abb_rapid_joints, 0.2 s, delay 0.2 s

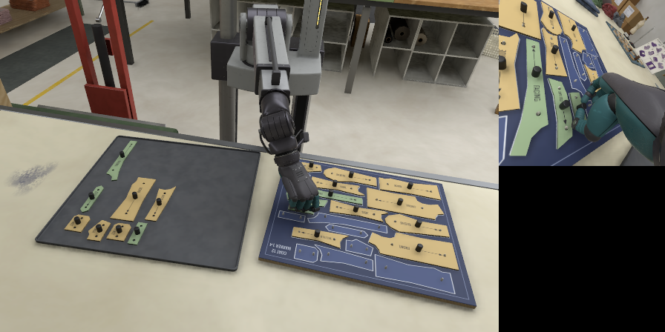R joints -9 82 79 24 -53 -42, 665 175 20, -1 -1 -100, 74 67 -2, 0, tips 18 34 105, 19 60 104, 6 32 73, -8 29 67, -17 31 58. Torso joints 599. Base. Camera 1341 106 685, -78 -8 -62, -14 99 4
MoveAbsJ [-9.4,82.1,79.3,23.8,-53.2,-42.2], vmax, fine, tool0;
g_MoveTo 0.0;
Set_thumb [18.0,34.1,104.5];
Set_index [19.5,60.3,104.4];
Set_middle [6.5,32.2,73.3];
Set_ring [-7.8,28.9,66.8];
Set_little [-16.9,31.0,58.3];
Set_torso [598.7];
Set_base [0.0,0.0,0.0];

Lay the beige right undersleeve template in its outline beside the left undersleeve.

MoveAbsJ [-8.2,84.1,71.7,21.6,-53.9,-38.3], vmax, fine, tool0;
g_MoveTo 8.1;
Set_thumb [17.8,28.7,104.5];
Set_index [18.5,67.7,105.6];
Set_middle [6.5,35.1,82.4];
Set_ring [-8.2,29.0,69.8];
Set_little [-17.1,30.0,64.8];
Set_base [0.1,0.0,0.0];
